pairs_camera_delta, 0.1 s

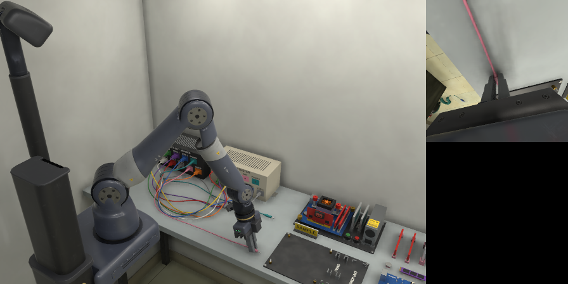R 140 370 1422, 22 92 33, 55 -40 73, 8. Base. Camera 1825, -1 -88 -48

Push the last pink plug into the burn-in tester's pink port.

position x=+0 y=-20 z=-12 rotation rx=+0.0 ry=-3.5 rz=-1.9 grip=-8 | base forward=+0 left=+0 turn_left=+0.0
